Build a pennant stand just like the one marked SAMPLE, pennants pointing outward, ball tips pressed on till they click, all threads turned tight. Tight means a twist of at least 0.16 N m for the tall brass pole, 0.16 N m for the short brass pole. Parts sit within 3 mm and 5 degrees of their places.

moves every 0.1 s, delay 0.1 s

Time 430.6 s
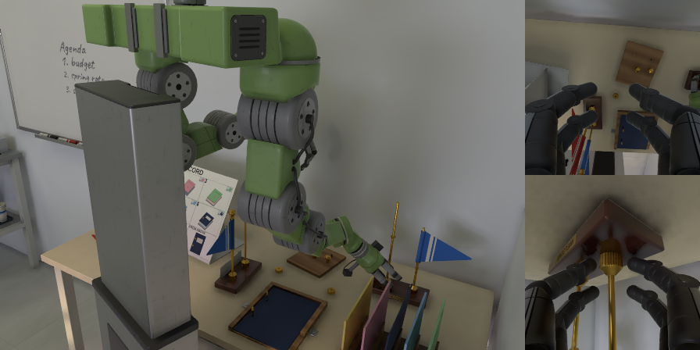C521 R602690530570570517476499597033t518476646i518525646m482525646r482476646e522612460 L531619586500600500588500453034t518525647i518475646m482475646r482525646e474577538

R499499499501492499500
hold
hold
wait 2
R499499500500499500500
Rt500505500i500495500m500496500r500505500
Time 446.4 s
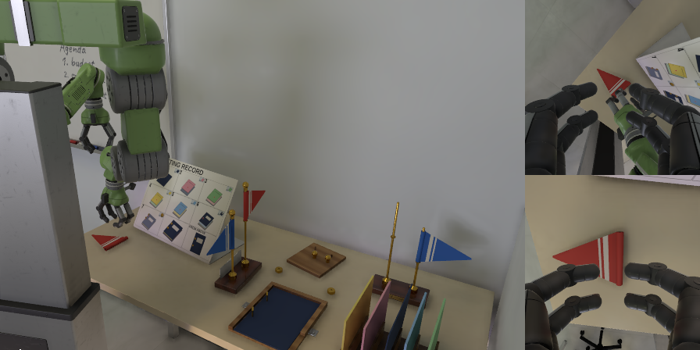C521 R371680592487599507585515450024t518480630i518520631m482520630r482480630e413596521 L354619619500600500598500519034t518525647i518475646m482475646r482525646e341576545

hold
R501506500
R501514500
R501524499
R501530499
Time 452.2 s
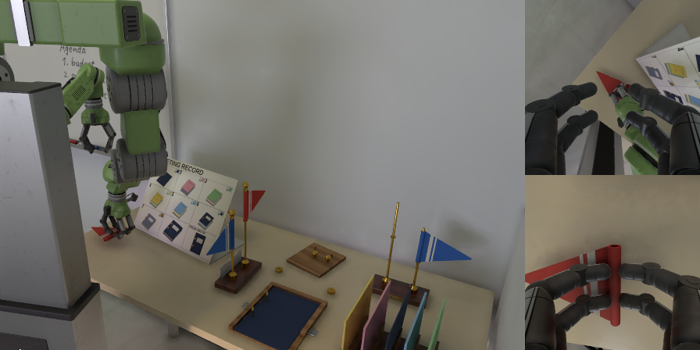C521 R371691592487599508585516450007t519491630i518514630m482514631r482491630e412599523 L354619619500600500598500519034t518525647i518475646m482475646r482525646e341576545

hold
hold
hold
R503495499501497501500
R507488499503493501500
R512478498506486503500
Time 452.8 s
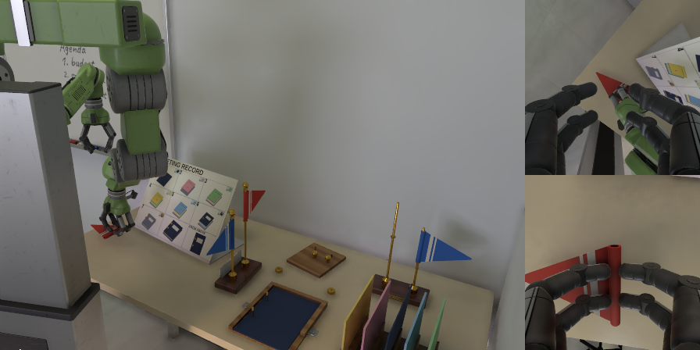C521 R372688592486599508586516451007t519491630i518514630m482514631r482491630e412598522 L354619619500600500598500519034t518525647i518475646m482475646r482525646e341576545

R517470498507480505500
R522462498509475506500
R525457500510472508500
R527455500511471510500
R528454501511471511500
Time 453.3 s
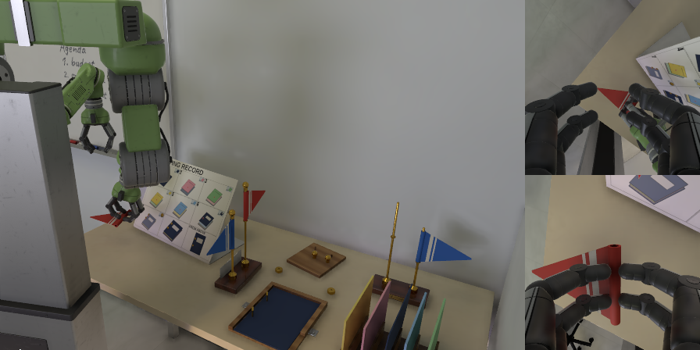C521 R380672592473595514595529488007t519491630i518514630m482514631r482491630e422598511 L354618619500600500598500519034t518525647i518475646m482475646r482525646e341576545

R529454501511472512500
R530452502511473514500
R532451502512474516500e515493508
R535450502512475517500e517492515
R538449503512477518500
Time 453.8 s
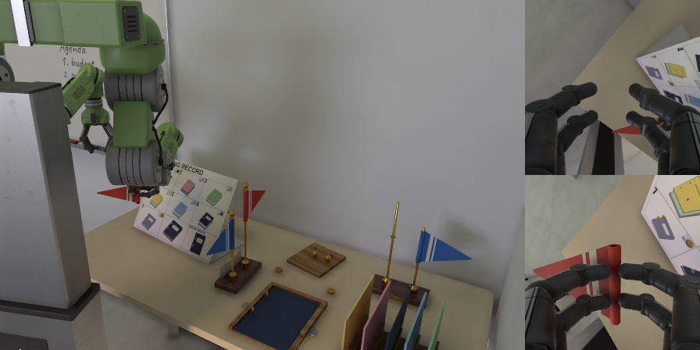C521 R394647594445582513579547539007t519491630i518514630m482514631r482491630e430595508 L354619619500600500598500519034t518525647i518475646m482475646r482525646e341576545

R540449504512480519500
R543450504512484519500
R545451505512488518500
R548454504512492516500t500504497m500493497r500508495
R550457503513497515500
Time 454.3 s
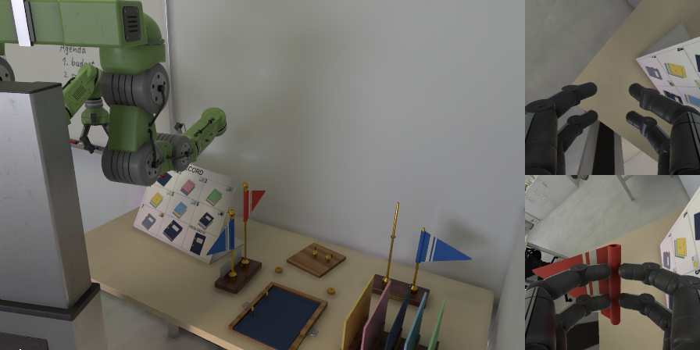C521 R415621596419558507545555571007t519491630i518514630m482514631r482491630e441586519 L355619619500600500598500519034t518525647i518475646m482475646r482525646e341576545

R553460501513502512500
R555464499513506510500
R557469496514510507500e523495493
R558475493514514505500e520503487 Le501500502
R560481489514517503500
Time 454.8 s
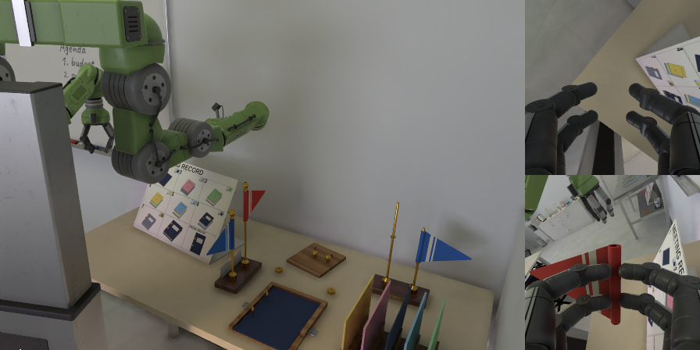C521 R442601599410537523538545581007t519492630i518514630m482514631r482491630e454579521 L355619619500600500598500519034t518525647i518475646m482475646r482525646e341576545

R561486486514520501500
R560492482514522499500
R559497479514523498500
R559503477513524497500
R558507476512525496500
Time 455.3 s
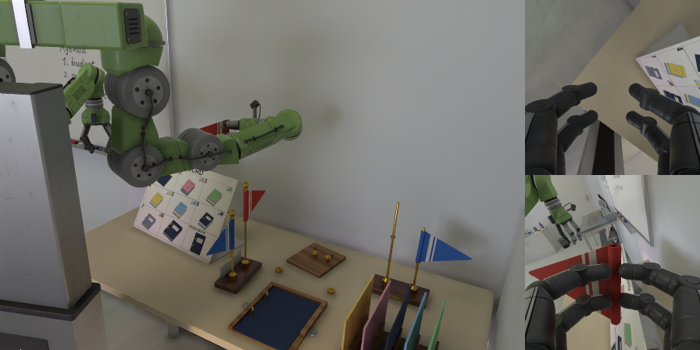C521 R475595593424524560565526571007t519492630i518514630m482514631r482491630e461584509 L355618619500600500598500519034t518525647i518475646m482475646r482525646e341576545

R557510474512525495500
R556512473512526495500
R555514472512526495500
R553516471511526495500
R548516473510524496500
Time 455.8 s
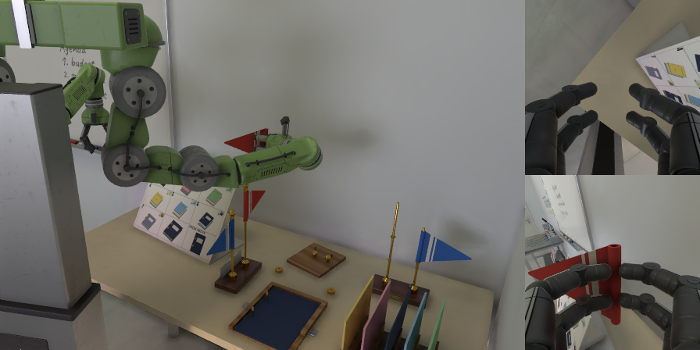C521 R506599582460512591591508540007t519492630i518514630m482514631r482491630e460592498 L355618619500600500598500519034t518525647i518475646m482475646r482525646e341576545

R542515477508521496500
R530511483506516497500
R519506489504510498500
R508503495502505499500
hold
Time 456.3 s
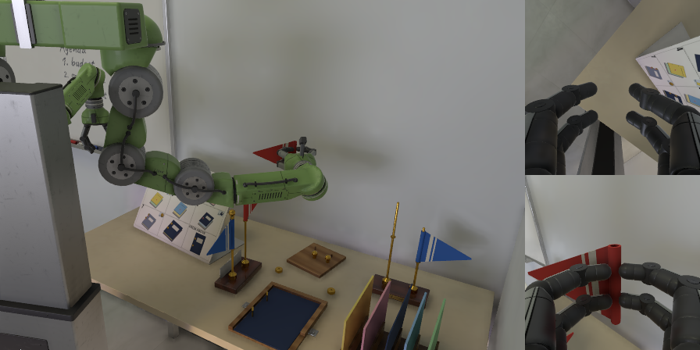C521 R527605572490500599599499510007t519492630i518514630m482514631r482491630e458598493 L355618619500600500598500519034t518525647i518475646m482475646r482525646e341576545

R498500500500501500500
hold
hold
R499499499
hold
B501497496
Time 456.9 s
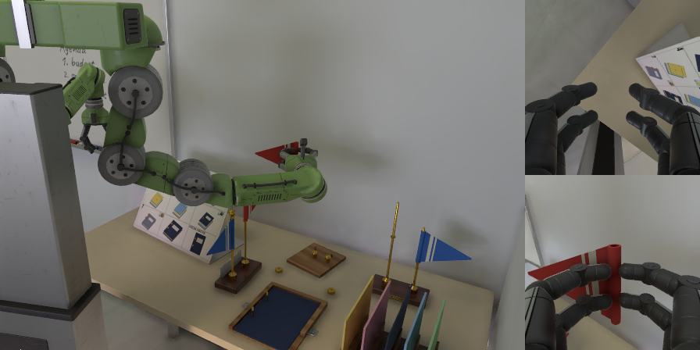C521 R528606572492500600600499508007t519492630i518514630m482514631r482491630e458598493 L355618619500600500598500519034t518525647i518475646m482475646r482525646e341576545

B502490484
B504478467
B506467450
B507459438
B507455431
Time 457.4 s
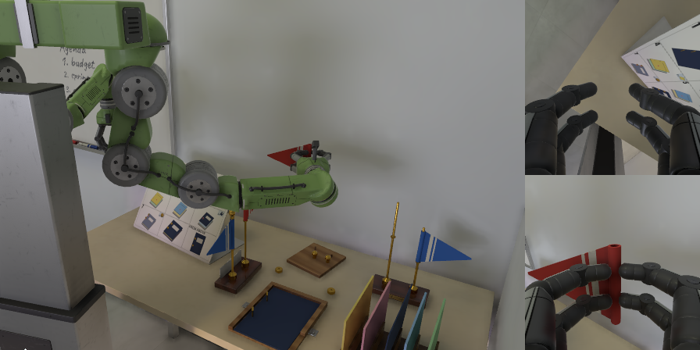C521 R541605560500500600600498500007t519492630i518514630m482514631r482491630e467598486 L372619620501600500599499510034t518525647i518475646m482475646r482525646e355576548

B507455431
B507458436
B506465445
B505474459
B503486477
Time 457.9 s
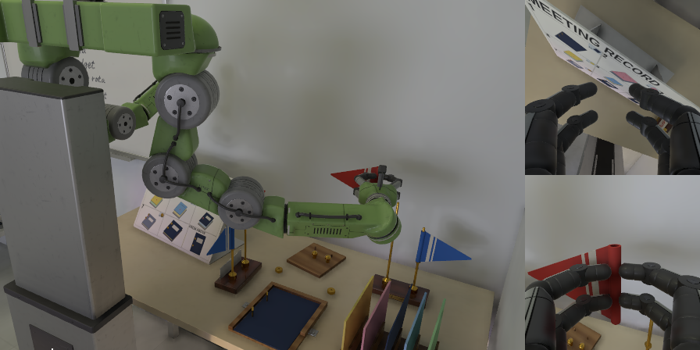C521 R582606517523500597597499477007t519492630i518514630m482514631r482491630e489598464 L432618615499600500599501487034t518525647i518475646m482475646r482525646e394576550

hold
hold
Ri500493496r500508495
hold
hold
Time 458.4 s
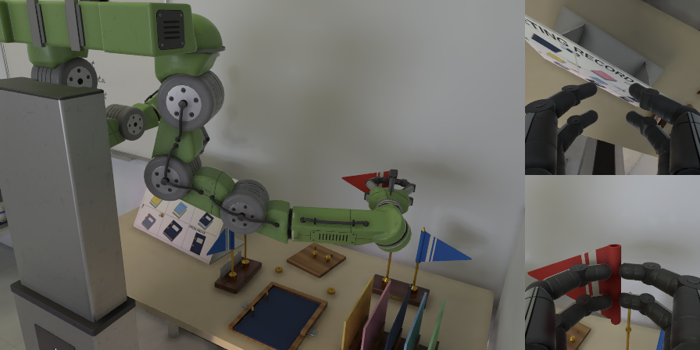C521 R585605510527500596596498473007t519492630i518514630m482514631r482491630e492598460 L438619614500600500599500483034t518525647i518475646m482475646r482525646e401576550

hold
hold
hold
hold
hold
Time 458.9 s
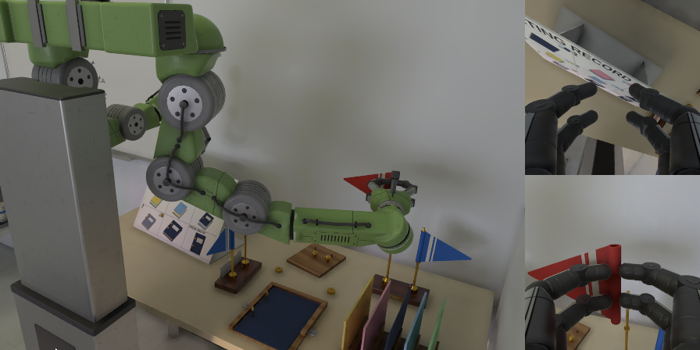C521 R586606509527500596596499473007t519492630i518514630m482514631r482491630e492598460 L440618613500600500599500483034t518525647i518475646m482475646r482525646e401576550

R502499506500499500500
R509501512500498500500
R517502521500497500500
R522503527500496501500
R524503531499496501500
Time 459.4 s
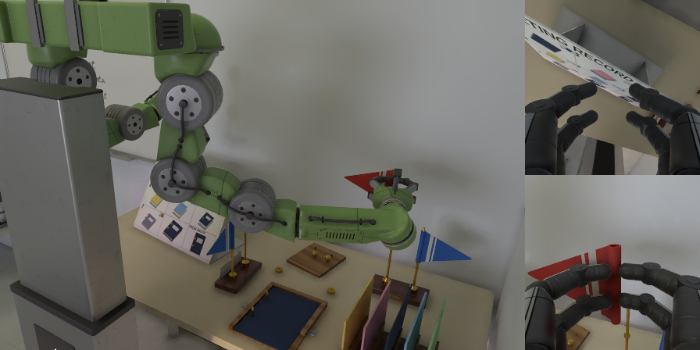C521 R589606515524499597597499476007t519492630i518514630m482514631r482491630e497598461 L439618614500600500599500483034t518525647i518475646m482475646r482525646e401576550

R522503531499496500500
R517501525499497500500t500503499
R511500517
R505499508 L498499499
R500499502500500500500
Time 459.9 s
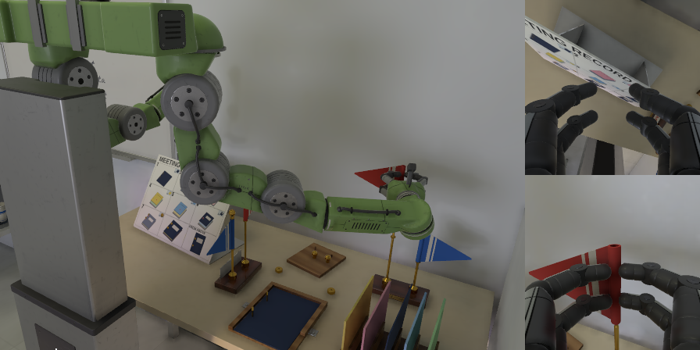C521 R599608529518500598598500482007t519492630i518514630m482514631r482491630e512594465 L440619614500600500599500483034t518525647i518475646m482475646r482525646e401576550

hold
hold
hold
hold
R498499501
hold
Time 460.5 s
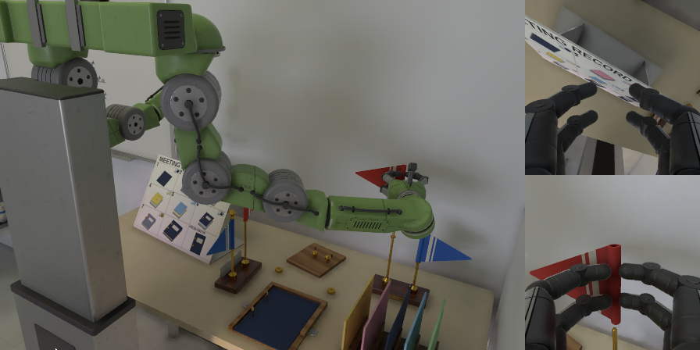C521 R600608530518500598598500482007t519492630i518514630m482514631r482491630e513594465 L440618614500600500599500483034t518525647i518475646m482475646r482525646e401576550

hold
hold
R498500499
R498502498500499500500
R498503498
R498503498500499500500
